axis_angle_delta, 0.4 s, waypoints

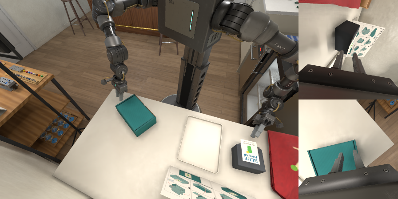R 590 -49 180, 27 -1 -96, -7 -100 -1, 30. L 175 626 86, 96 13 -25, 23 15 96, 28. Base. Camera 754 509 852, -34 -49 -80, -75 65 -8

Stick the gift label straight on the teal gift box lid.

right position: 0.1 0.0 0.0
left position: 4.2 0.6 -0.7
base: 0.0 0.0 0.0
